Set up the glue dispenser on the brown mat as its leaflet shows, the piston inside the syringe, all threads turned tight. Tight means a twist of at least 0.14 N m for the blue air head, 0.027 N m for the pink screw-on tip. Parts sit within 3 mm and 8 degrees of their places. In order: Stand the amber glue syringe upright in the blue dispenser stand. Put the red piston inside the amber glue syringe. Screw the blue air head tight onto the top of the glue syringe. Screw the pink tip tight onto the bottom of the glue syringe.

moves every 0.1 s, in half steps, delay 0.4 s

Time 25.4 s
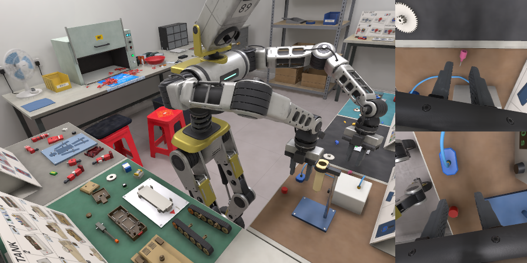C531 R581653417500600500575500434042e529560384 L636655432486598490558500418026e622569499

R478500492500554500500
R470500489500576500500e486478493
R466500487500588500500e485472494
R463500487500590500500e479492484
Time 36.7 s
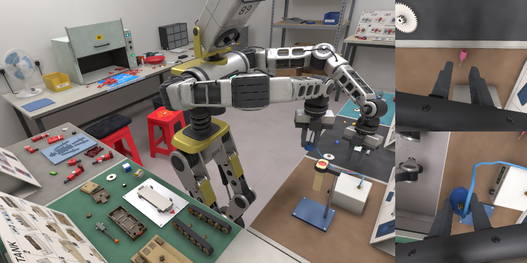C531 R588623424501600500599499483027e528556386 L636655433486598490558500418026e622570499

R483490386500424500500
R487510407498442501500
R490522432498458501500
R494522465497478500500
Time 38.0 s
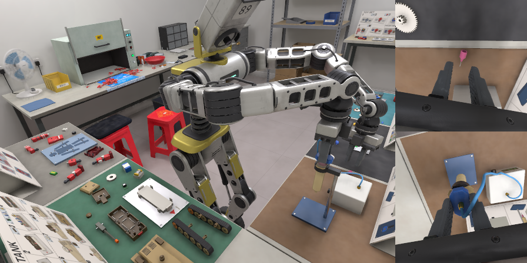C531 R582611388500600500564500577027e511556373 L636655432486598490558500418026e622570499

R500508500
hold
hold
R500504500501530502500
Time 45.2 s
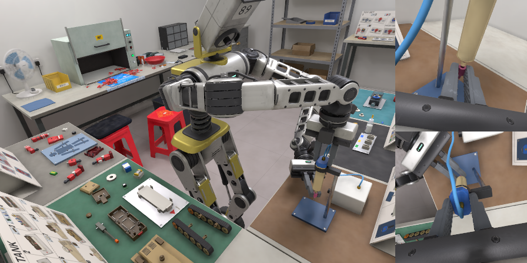C531 R582614388500600500575500434027e512553374 L582647387488518402401500513011e616601498

L499494498
L500494500
L500494500
L500494500
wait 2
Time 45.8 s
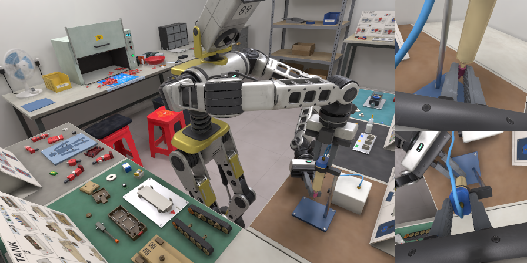C531 R582614388500600500575500434027e512553374 L582646387488518402401500513011e616601498

L500496500498480501500
L502496499498460501500
L502498499499444498500
L502500499500436497500e458536444
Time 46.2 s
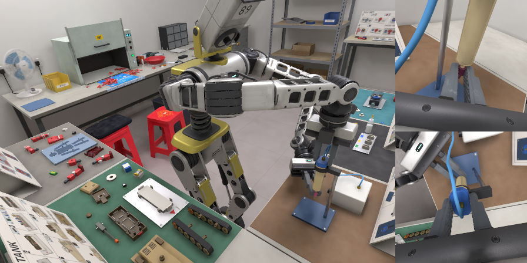C531 R582614388500600500575500434027e512553374 L582645387488518402401500513011e616600498

L503500500500430500500
L503500500500428500500
L503500500500428500500
L501502502500432500500e408540431
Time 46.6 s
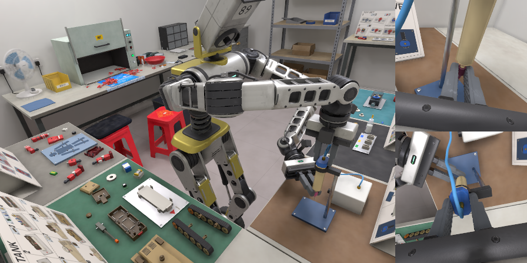C531 R582614388499600500575500434027e512553374 L582645387518517403402500481011e613603492

L501502502500438500500
L501502502501450502510
L500502503501472502500
L498500501500490500500
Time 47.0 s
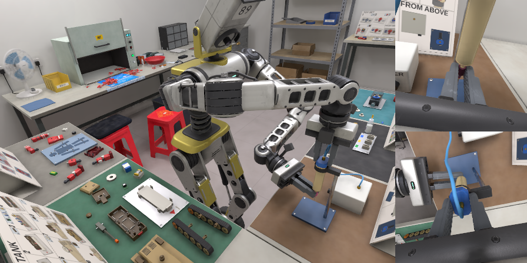C531 R582614388500600499575500434027e512553374 L583645387564518425424500435011e599614479

L500500500
L500500497500504500500
L503500497500518500500
L505500496498534501500
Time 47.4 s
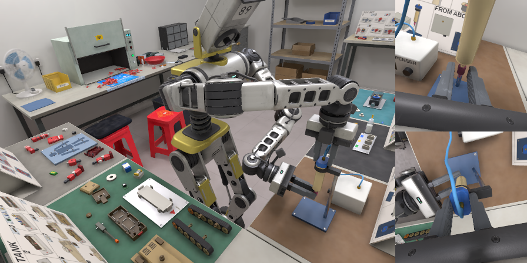C531 R582614388500600500575500434027e512553374 L583645388583518447447501416021e584618469

L505500496498546501500
L499500496500554500500
L497500497500560500500
L497500497500562500500
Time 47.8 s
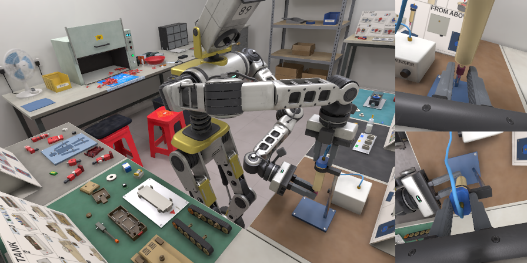C531 R582614388500600500575500434027e512553374 L583645387578518441440500420021e585617470

L499500498500564500500e568446555
L496500498500564500500
L497498500500562500500
L497500500498558501500
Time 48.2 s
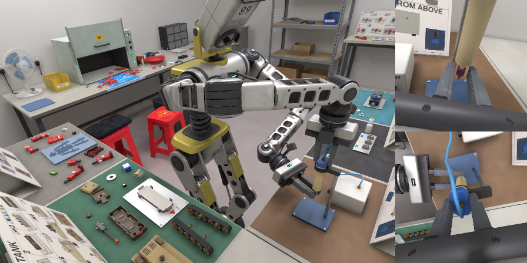C531 R582614388500600500575500434027e512553374 L583645387548518414413500451021e601612481

L497500500500550500500
L498502501500542500479e509504529
L501502502500526500500
L501506502
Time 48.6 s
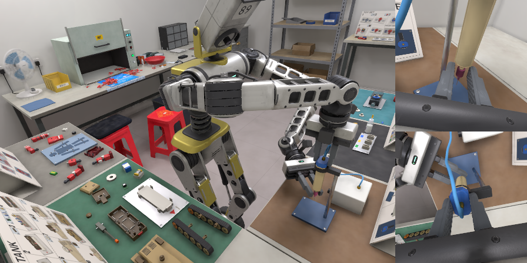C531 R582614388500600500575500434027e512553374 L582645386505517402400500495021e614602492

hold
L500504500502498499500
L500504500500486500500
L502504499500470500500
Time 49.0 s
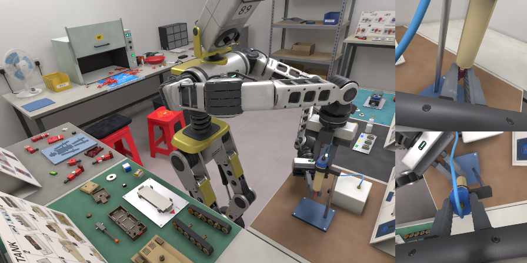C531 R582614388500600500575500434027e512553374 L582645387481517403402500520011e616601499

L502502499500456500500
L503504500503446500500
L504504499503440500500
L506504500502436499500e452540443
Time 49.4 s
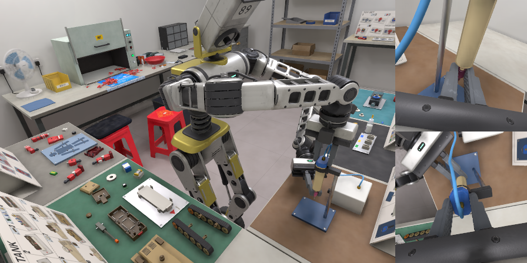C531 R582614388500600500575500434027e512553374 L582645386487516402401499513011e616601498

L504504502502434499500
L504506502503434500500
L503506503503436500500
L503506503503440500500
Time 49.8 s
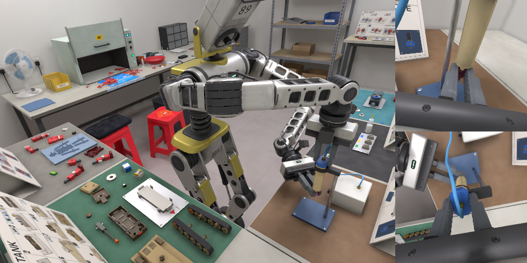C531 R582614388500600499575500434027e512553374 L583645386525517405403499474011e612604491

L501506504503446500500
L501506504504454502500
L500506503504470502500
hold
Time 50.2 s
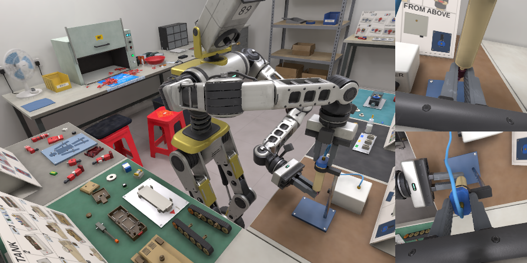C531 R582614388500600499575500434027e512553374 L583645387566517426425500433011e597614478

L498506501
L498506501501500502500
hold
L500500500500500500500
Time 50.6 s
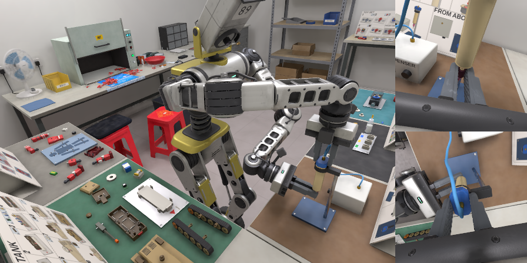C531 R582614388500600500575500434027e512553374 L584645387583517447446500416011e584618470

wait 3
L500500500500500500510
L500500500500500500509
hold
L500502500503510500500
L499506498503526500500
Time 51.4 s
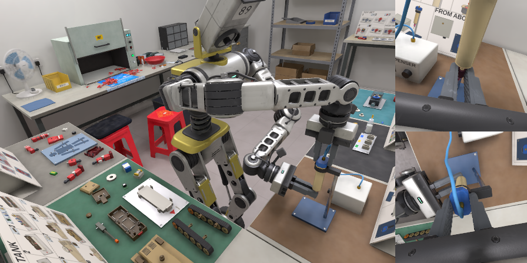C531 R582614388500600500575500434027e512553374 L584645387583517447446499416011e583618470

L499506498500542500500
L499502498500550500500
L499500498500556500500
L497500497500562500500
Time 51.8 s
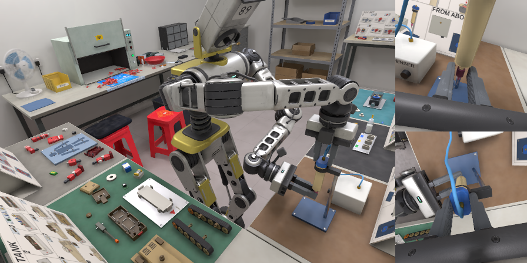C531 R582614388500600500575500434027e512553374 L583645387580518443442500419020e584618471

L497500497500566500500
L499500498498566501500
L497500500500562503500
L497500500500560500500e538460542
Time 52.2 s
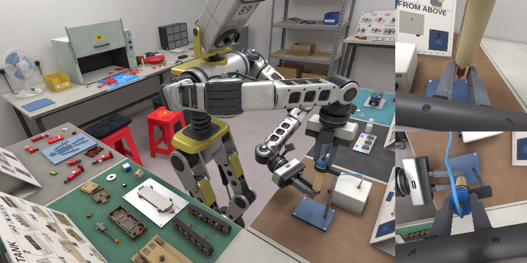C531 R582614388500600500575500434027e512553374 L583645387553518417416500446020e599614480

L497500500500554500500
L497502500500546500500
L500504500502532499480
hold
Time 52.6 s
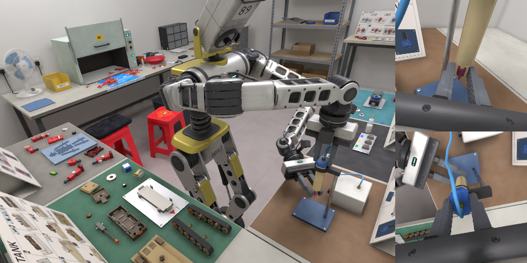C531 R582614388500600500575500434027e512553374 L582645386509517402400499490020e613605493

hold
L500500500500500500500
L500498500498492501500
L500498500498478501500
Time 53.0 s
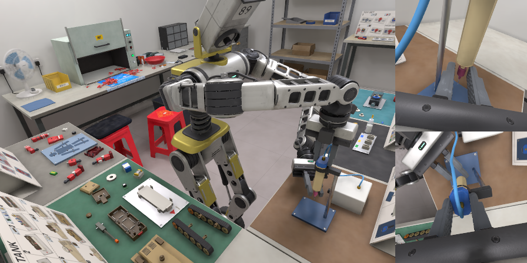C531 R582614388500600500575500434027e512553374 L582645387481518403402500519011e616603499

L502498499500464500500
L503498497500452500500
L504498499500444500500
L503498500502440499500
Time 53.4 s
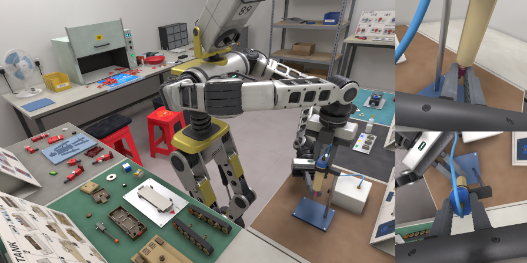C531 R582614388500600500575500434027e512553374 L582645387485517403401499515011e616603500

L503500500502436499500
L504500502499434498500
L504500502499436498500e424544438
L503500500500440500500
